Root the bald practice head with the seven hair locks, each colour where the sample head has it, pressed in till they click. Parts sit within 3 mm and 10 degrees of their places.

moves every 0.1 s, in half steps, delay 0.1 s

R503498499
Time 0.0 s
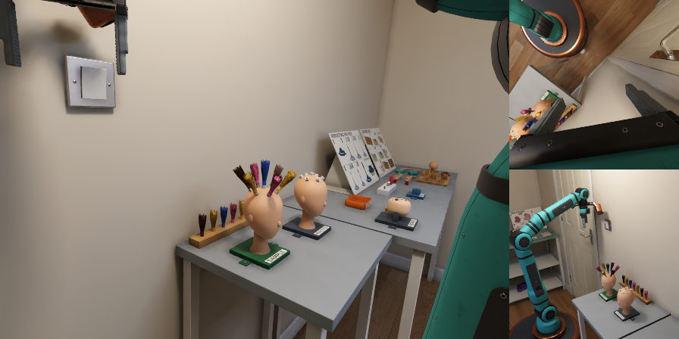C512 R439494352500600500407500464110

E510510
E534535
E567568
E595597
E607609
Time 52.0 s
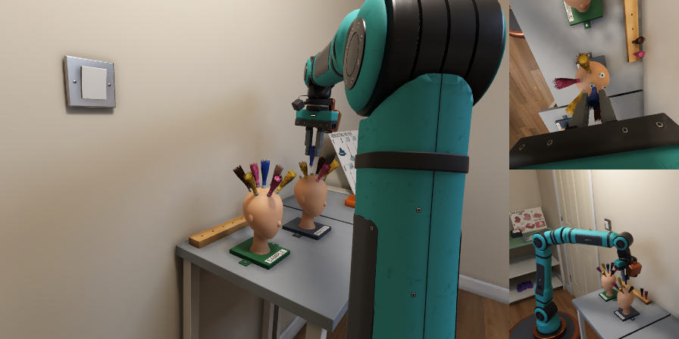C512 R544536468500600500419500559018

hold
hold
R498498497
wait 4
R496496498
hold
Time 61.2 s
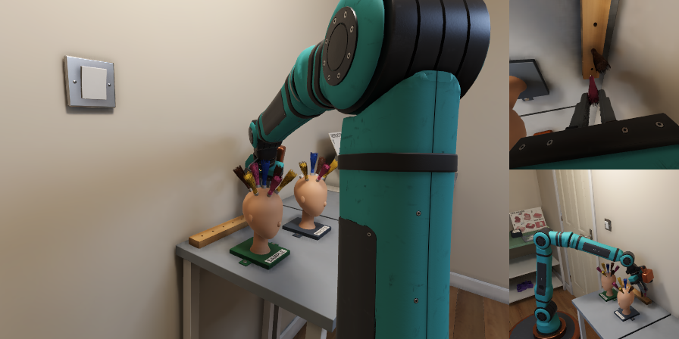C512 R511569487503589545406488532017

R560414496461484479500
R562414497459482478500
R564418497458482477500
R565420496458482476500
R565422494459484477500
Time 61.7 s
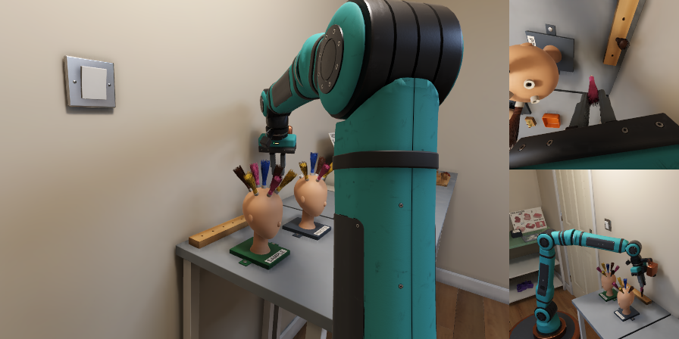C512 R523552487513597520403509521017

R562426495460484478500
R556434496463486478500
R548446495467486481500
R537462491474488483500
R531478489479490488500
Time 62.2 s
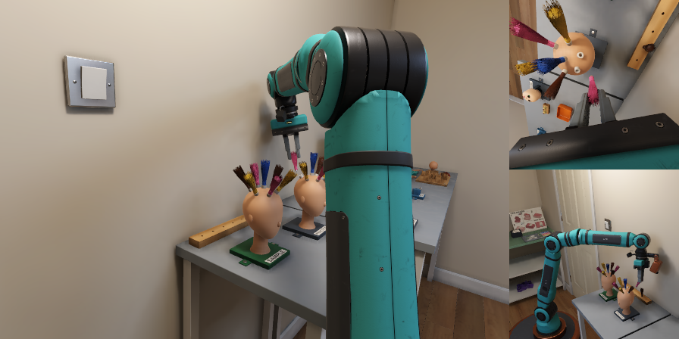C512 R534540486526597498404526506017

R523496484485494491500
R517508483
R508510486
hold
hold
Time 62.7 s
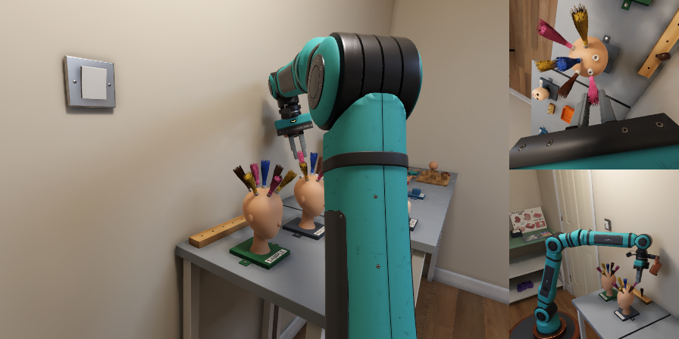C512 R538541484529595493405530502017

R500498498
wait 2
R502502494
R502506492
R504510490
R504510490
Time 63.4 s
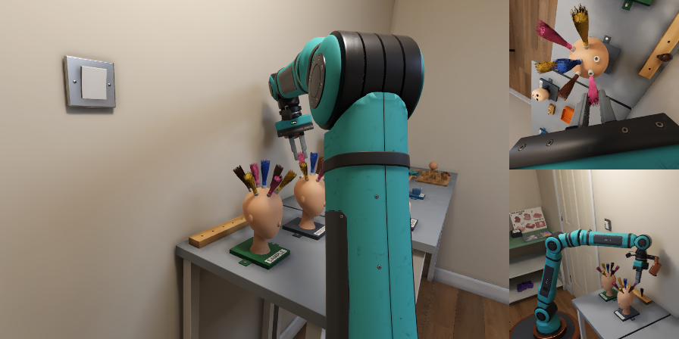C512 R538542483529595493405530502017

R504512488
R504512488
R504510490
R504510492
hold
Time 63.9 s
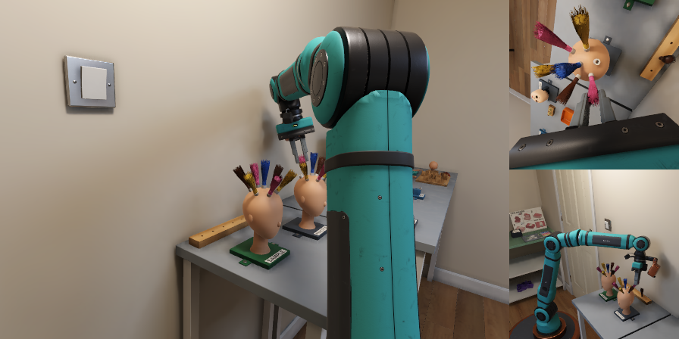C512 R539543482529595493405530502017

hold
R502504496
R500500498
R498496498
R498494498
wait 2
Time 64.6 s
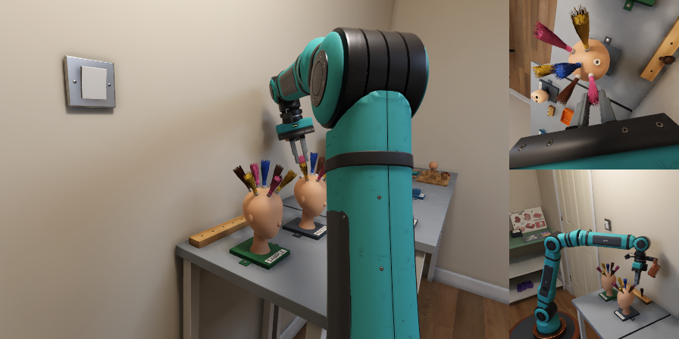C512 R539543482529595493405530502017

R500494498500500500523
hold
hold
hold
R498496498
R494484500
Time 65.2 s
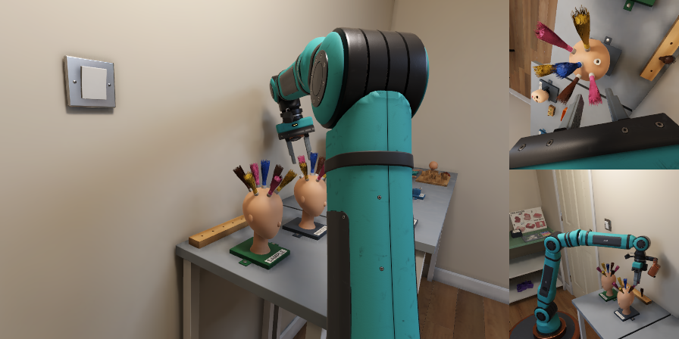C512 R539543482529595493404530502040

R488468500
R478458498502502500500
R468458495506504504500
R456472489512506508500
R445486484516510511500
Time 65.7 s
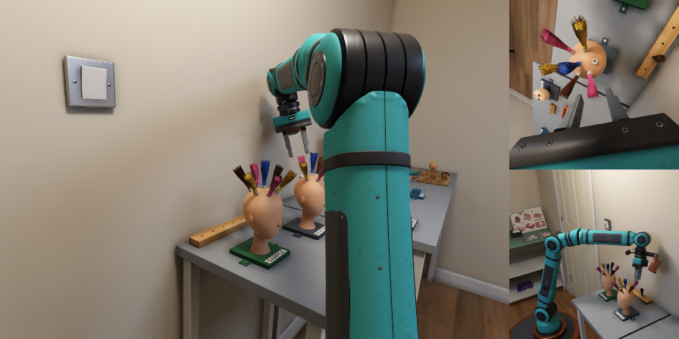C512 R534537482528596495404528504040

R433510479523512515500
R426528479529516518513
R422550477532518523500
R418564476535520526500
R417574477537520527500
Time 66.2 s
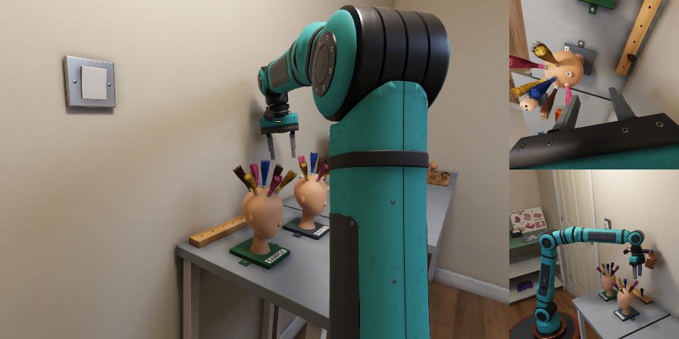C512 R520543478516598511403514519053

R420580477538520527500
R425580478537518526500
R433580480533516524500
R444576485529514521500
R457570489524512517500
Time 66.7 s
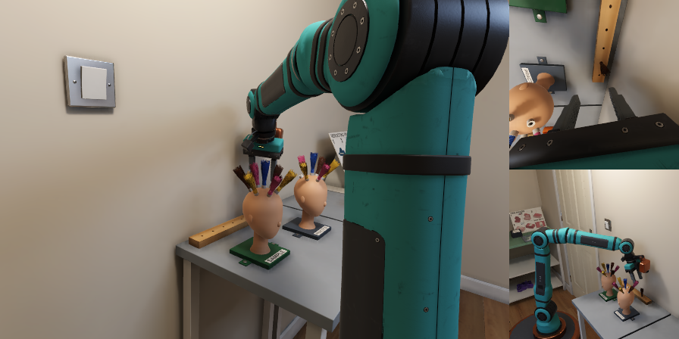C512 R505560474502594533405491531053

R473558494517508513500
R485544499512504509500
R494526500
R496512501
hold
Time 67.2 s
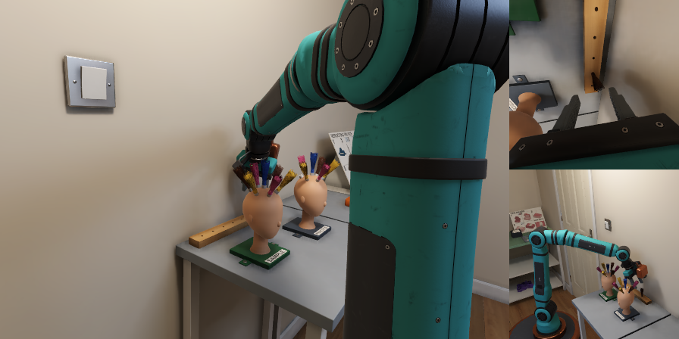C512 R502569474498591540407483534053

hold
hold
R499512504
R500526511
R500542517
R499544520
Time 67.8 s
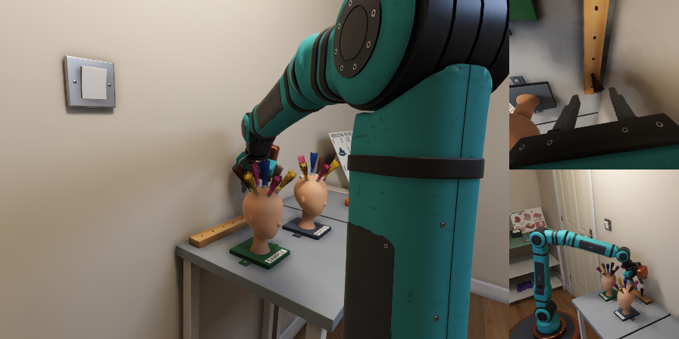C512 R502571475498591540407483534053

R499540515
R498530513
R498518507
R499510504
hold
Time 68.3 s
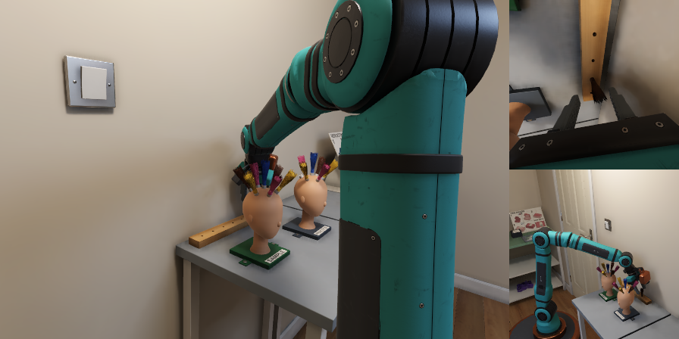C512 R501578479498591540407483534053

hold
hold
R499498498500500500460
R499498498500500500460
R499498498500500500460
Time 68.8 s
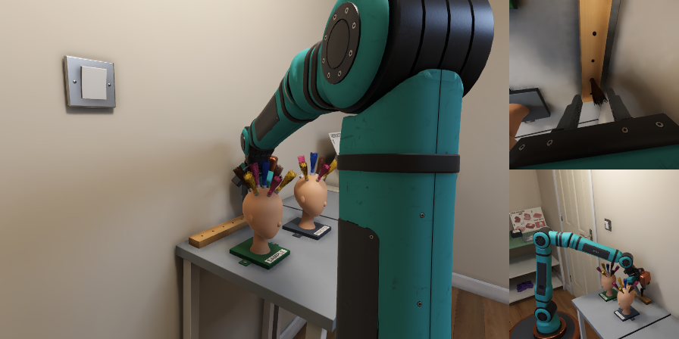C512 R501579479498591540407483534024

R501498497502500499476
hold
hold
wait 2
R501484497
R503466497
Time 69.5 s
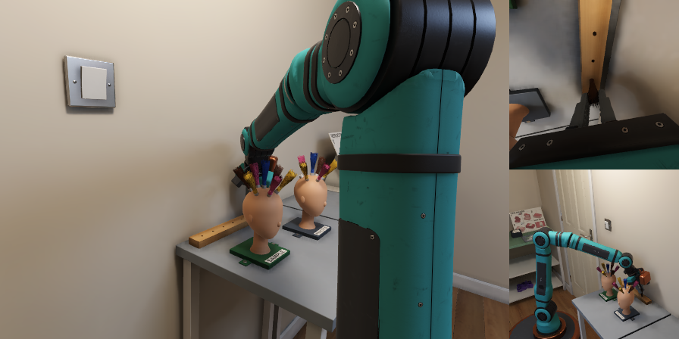C512 R501579479498591541407483534017

R512442493497500492500
R523424487496500484500
R534412483494500472500
R542408481493500464500
R546408481493500456500
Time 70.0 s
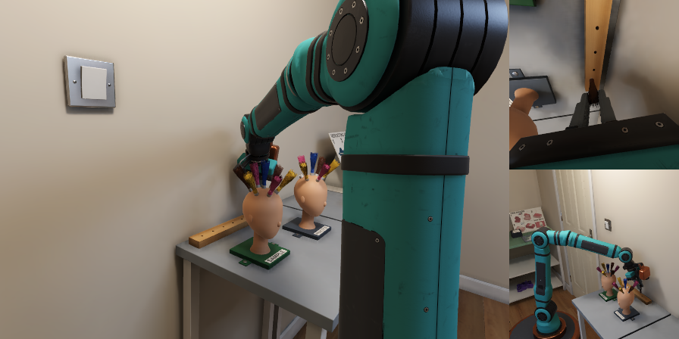C512 R505567477506592539406492534017

R551412482491498452500
R555416480493496450500
R556418478492496448500
R553420477492496448500
R552424478491496450500
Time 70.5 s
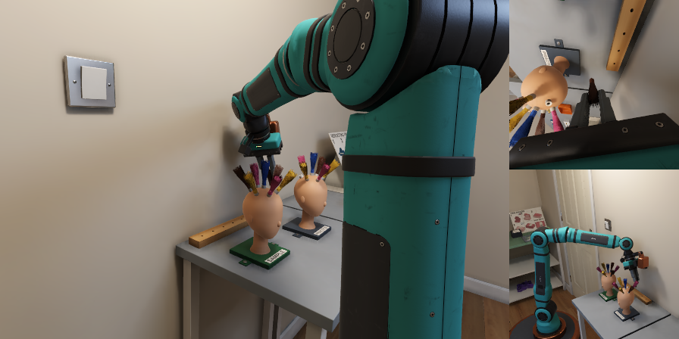C512 R516550473535587535408525531017

R549434481491496455500
R544444485493496460500
R537462490493498466500
R532478494495498472500
R528496495496500480500
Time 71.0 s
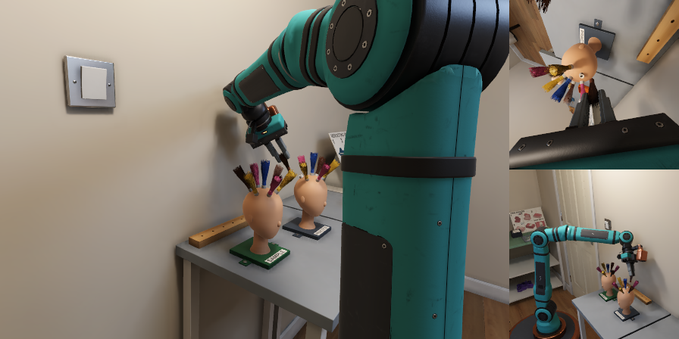C512 R525539470558575532419552527017

R524508496498500488500
R518510496
hold
hold
hold
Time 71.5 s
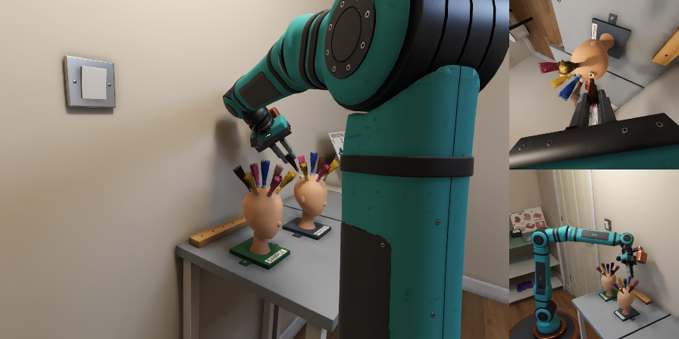C512 R528540470563571531423558526017

R499498498
hold
R501502497
R505508496
R508512497
R509514497
R511512496
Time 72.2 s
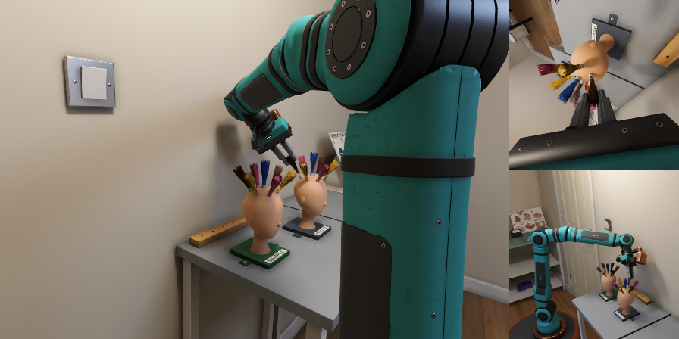C512 R529542470563571531423558526017

R512512498
R510510499
R508510499
R508508499
hold
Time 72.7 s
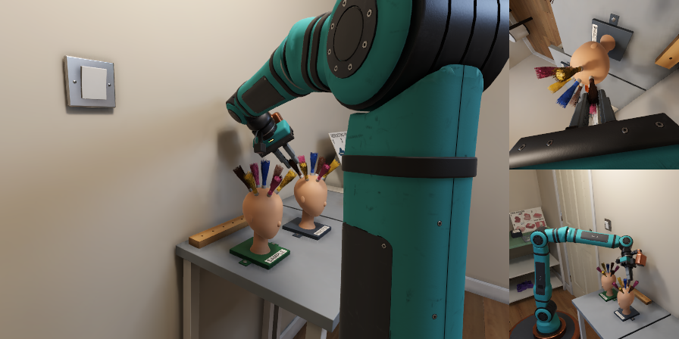C512 R530543470563571531423558526017

R506506498
R501502497
R499498498
R497496497
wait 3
R499496496500500500523
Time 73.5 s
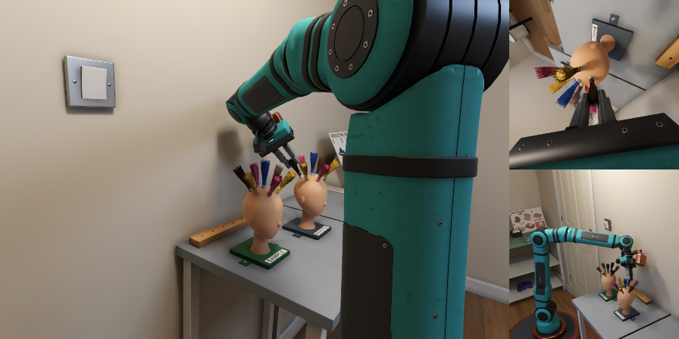C512 R530543470563571531423558526017

hold
hold
R499496498
R494490496
R485480492
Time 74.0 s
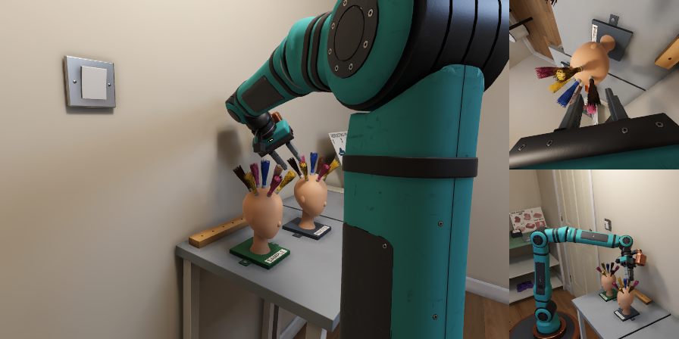C512 R530543470563571531423558526040

R478464486
R475448481
R481432475
R489414474
R499406473
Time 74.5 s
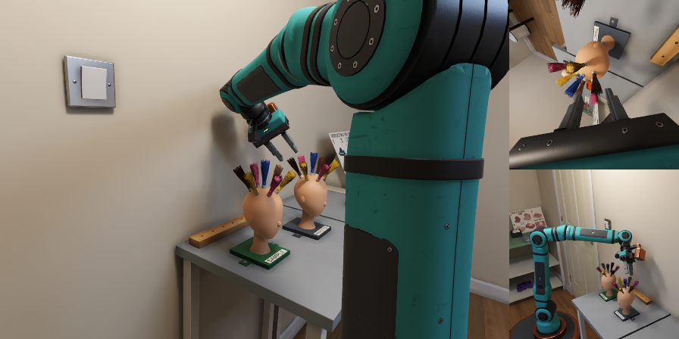C512 R526533466563571531423558526040

R504408475
R508422478
R507436483
R506456487
R504474492
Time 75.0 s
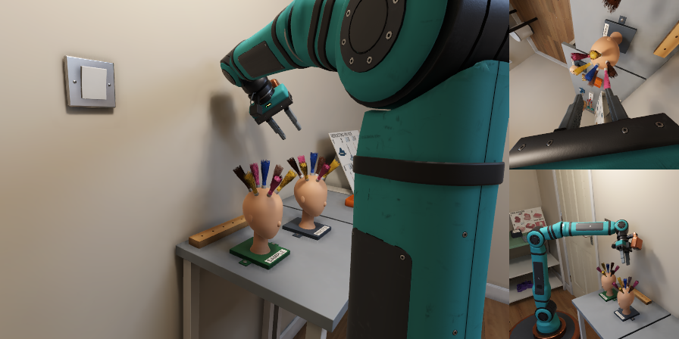C512 R527518463563571531422558526040

hold
hold
hold
hold
hold
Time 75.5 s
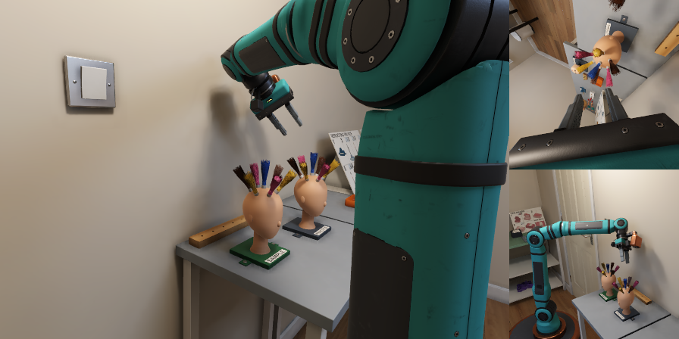C512 R527516462563571531423558526040

hold
hold
hold
hold
hold
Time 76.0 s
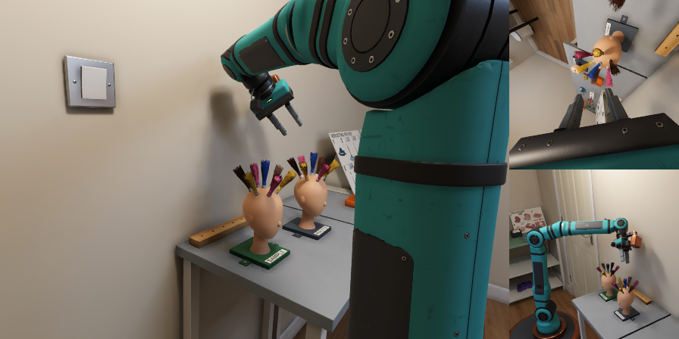C512 R527517462563571531423558526040

done
